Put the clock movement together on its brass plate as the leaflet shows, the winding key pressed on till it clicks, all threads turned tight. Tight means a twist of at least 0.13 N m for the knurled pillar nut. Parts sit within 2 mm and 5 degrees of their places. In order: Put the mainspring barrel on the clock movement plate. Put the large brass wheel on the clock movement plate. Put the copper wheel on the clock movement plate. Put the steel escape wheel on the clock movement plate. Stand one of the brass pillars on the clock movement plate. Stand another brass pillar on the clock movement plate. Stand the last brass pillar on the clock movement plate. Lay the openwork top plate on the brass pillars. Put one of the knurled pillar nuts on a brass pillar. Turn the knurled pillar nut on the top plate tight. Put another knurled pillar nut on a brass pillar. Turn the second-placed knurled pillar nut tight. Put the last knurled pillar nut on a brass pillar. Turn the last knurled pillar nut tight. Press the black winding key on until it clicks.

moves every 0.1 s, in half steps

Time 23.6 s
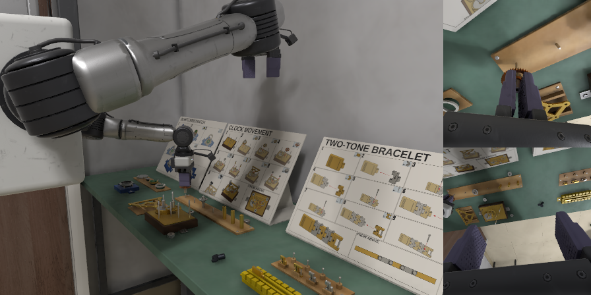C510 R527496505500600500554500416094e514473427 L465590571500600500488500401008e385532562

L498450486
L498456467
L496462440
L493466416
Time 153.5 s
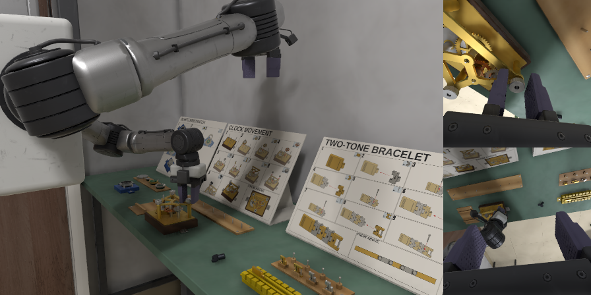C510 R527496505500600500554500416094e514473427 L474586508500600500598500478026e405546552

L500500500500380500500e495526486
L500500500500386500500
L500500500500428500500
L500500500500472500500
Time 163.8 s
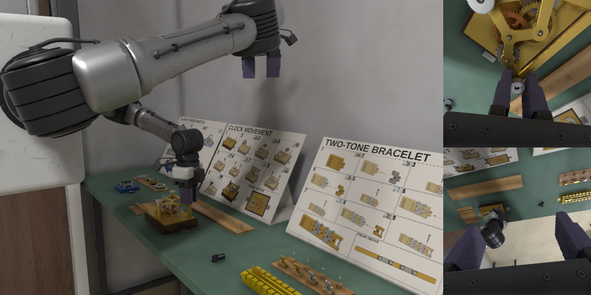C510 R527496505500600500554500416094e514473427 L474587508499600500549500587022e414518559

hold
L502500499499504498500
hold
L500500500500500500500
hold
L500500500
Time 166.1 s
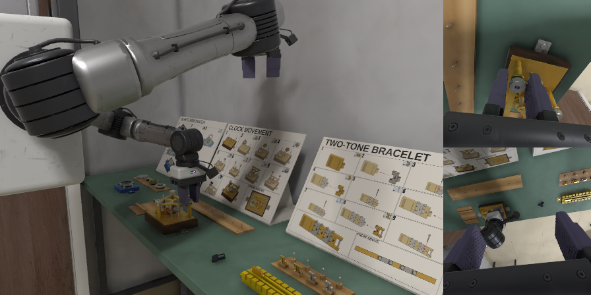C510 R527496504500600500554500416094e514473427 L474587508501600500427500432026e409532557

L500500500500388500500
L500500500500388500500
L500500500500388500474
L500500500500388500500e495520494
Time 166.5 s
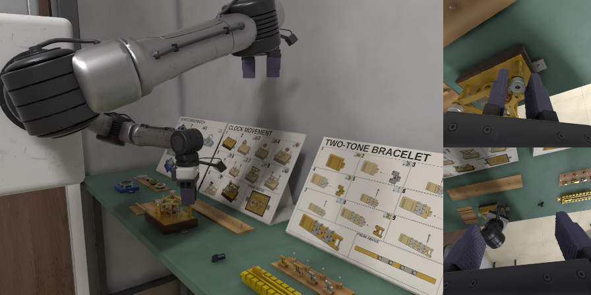C510 R527496505500600500554500416094e514473427 L474587508500600500501500400026e407537556

L500500500500396500500
L500500500500434500500
L501500502500476500500
hold
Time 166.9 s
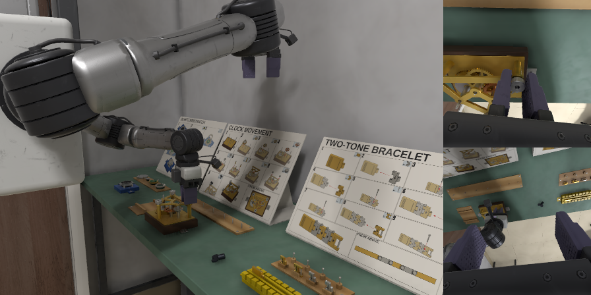C510 R527496504500600500554500416094e514473427 L474587508500600500540500408018e406539555

hold
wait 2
L501500502500548500500
L501500502500594500500
L501500502500614500500
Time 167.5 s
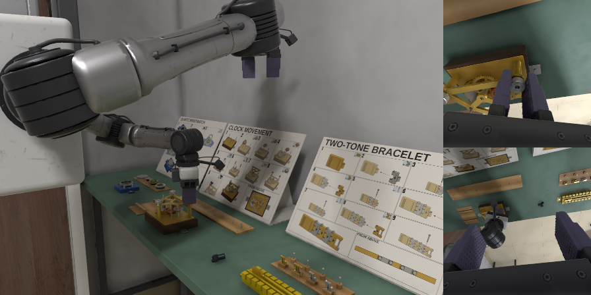C510 R527496505500600500554500416094e514473427 L474587508500600500507500400018e407538555

L501500502500616500500e508472509
L501500502500616500500
L501500502500616500500
L500500500500616500500
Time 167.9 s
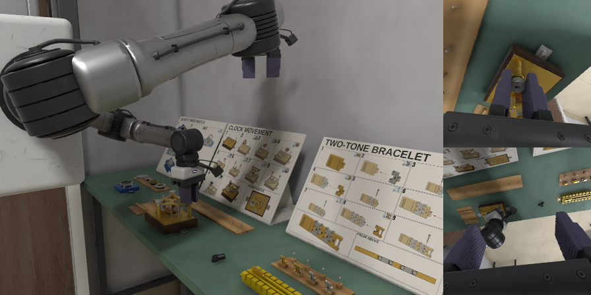C510 R527496504500600500554500416094e514473427 L474587508500600500430500429018e408532557

L500500500500616500500
L500500500500616500500e508472506
L500500500500616500500
L500500500500616500500
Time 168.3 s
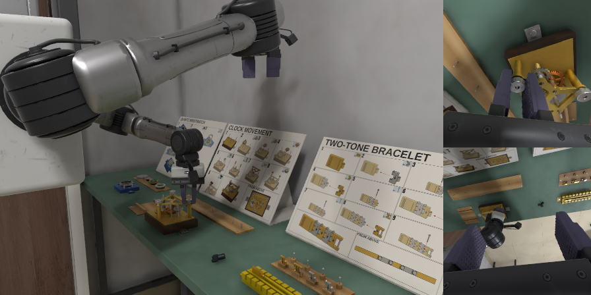C510 R527496505500600500554500416094e514473427 L474587508500600500400500506018e410527558

L500500500500616500500
L500500500500616500500
L500500500500616500500
L500500500500616500500
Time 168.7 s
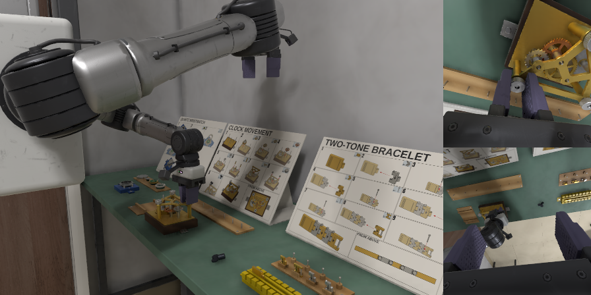C510 R527496505500600500554500416094e514473427 L474587508500600500439500579018e411524558

L500500500500608500500e510476502
L500500500500570500500
hold
hold
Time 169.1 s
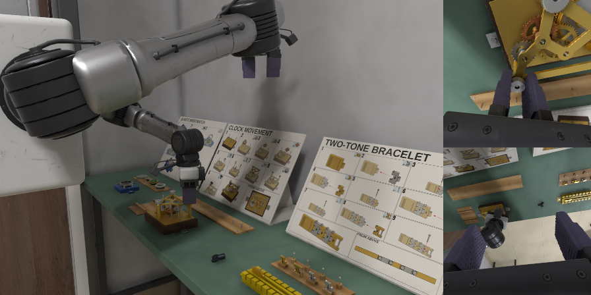C510 R527496505500600500554500416094e514473427 L474587508500600500486500599018e413520559

L498500501500502500500
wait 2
L498500501500502500510
L498500501500502500509
hold
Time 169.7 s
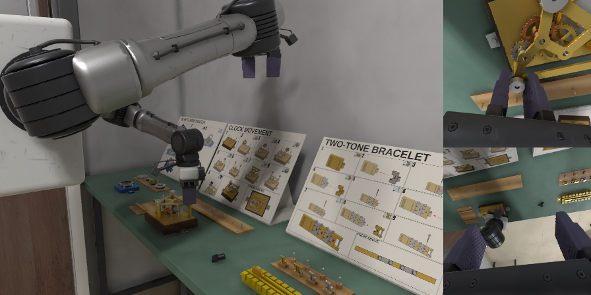C510 R527496505500600500554500416094e514473427 L474587508500600500487500599026e413520559

hold
L502496499500500500500
L502482499
L502468499
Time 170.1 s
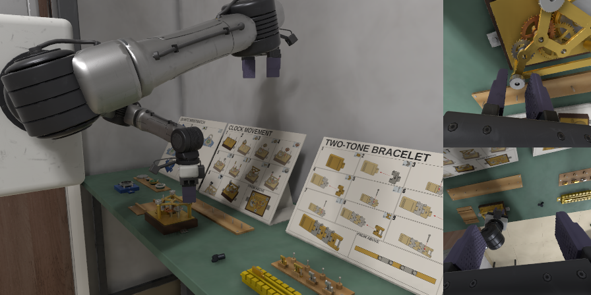C510 R527496504500600500554500416094e514473427 L474584508500600500487500599027e413520559

L503468492502500496500
L510474478501502489522
L520486453502504477500
L527496434504506468500
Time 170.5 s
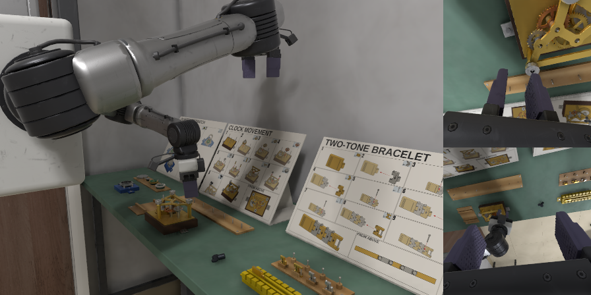C510 R527496505500600500554500416094e514473427 L476580503509600501488500599027e414518559

L536500416506508461500
L539500408504508456500
L540506406502508453500
L539512411500510455500
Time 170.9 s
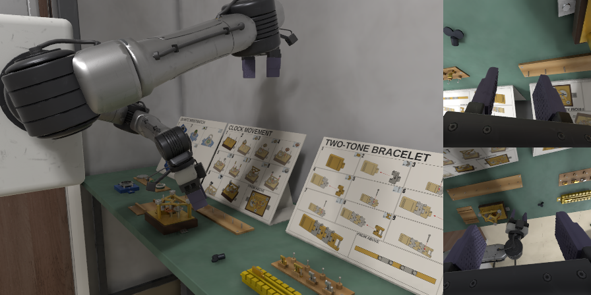C510 R527496505500600500554500416094e514473427 L485581482543590502495500600049e423526552

L534522417501508459500
L532532424501506462500
L529540430501506465500
L527542434501508467500
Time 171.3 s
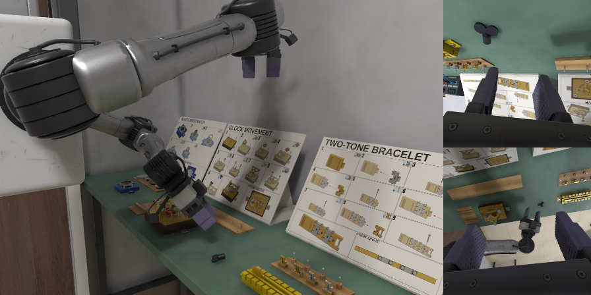C510 R527496505500600500554500416094e514473427 L492587466566575500500500600049e430539542

L524542436499506469500
L522538441499506472500
L517530456499504477500
L512520474500502484500
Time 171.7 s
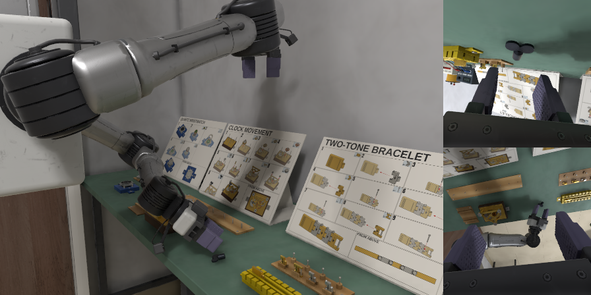C510 R527496504500600500554500416094e514473427 L496595455579562497504501600049e433551533

L504512489
hold
L500500500
hold
L501502502
L500512503
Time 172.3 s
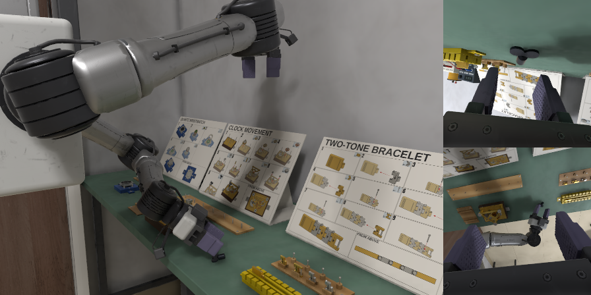C510 R527496505500600500554500416094e514473427 L496596454580561497504500600049e433553531

L498524504
L498528501
L500526500500500500460
L500518500500500500460
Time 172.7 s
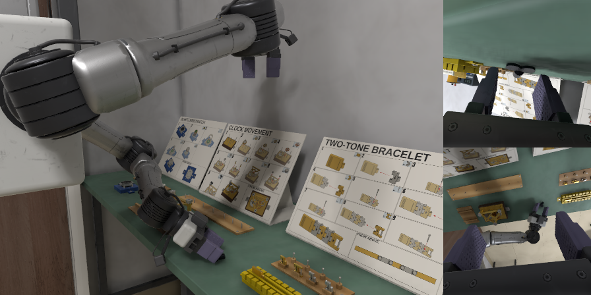C510 R527496505500600500554500416094e514473427 L496601454580561497504500600049e431555530

L498508501500500500460
hold
L500500500500500500460
L502500499500500500465
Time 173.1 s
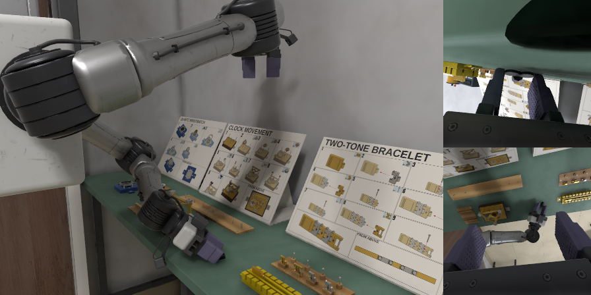C510 R527496505500600500554500416094e514473427 L496602454580560497504500600034e431556530

hold
hold
hold
hold
L500482500
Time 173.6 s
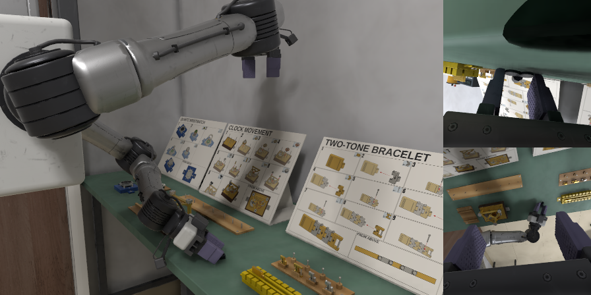C510 R527496505500600500554500416094e514473427 L496602454580561497504500600033e431556530

L498462501500498500500
L494456511500490506500
L487462522501480513500
L478470535498466523500
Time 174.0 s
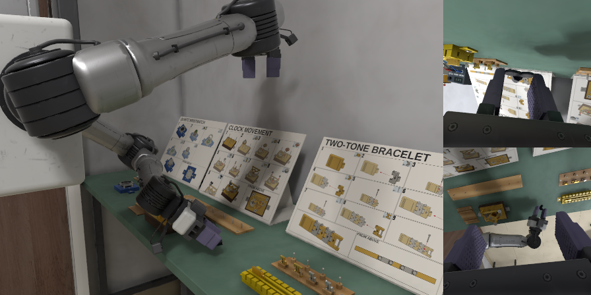C510 R527496505500600500554500416094e514473427 L494593457575566505494500600033e432552532

L468478549496452532500
L462482554492446536500
L459482554488444537500
L459480554483442536500
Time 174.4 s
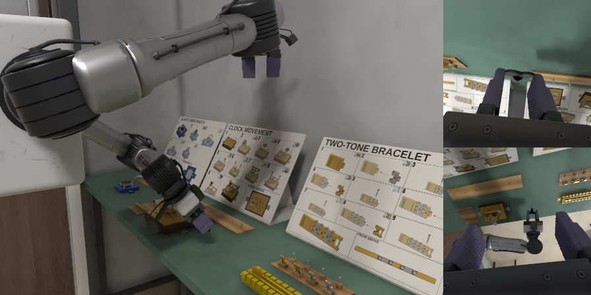C510 R527496505500600500554500416094e514473427 L486589469550583524456501590033e431553532

L458480552482442534500
L458480550478444533500e480496520
L458480550475444529500e485468537
L461478550471444525500e482448550
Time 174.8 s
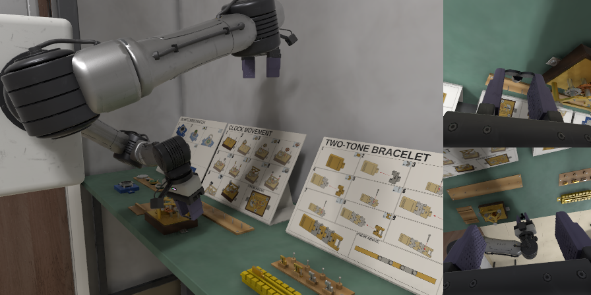C510 R527496504500600500554500416094e514473427 L478585478523594524427500568033e427551537

L463478548467442523500e473440558
L463478546465442520500e456452557
L463476543465444517500e439478548
L465480542464444513500
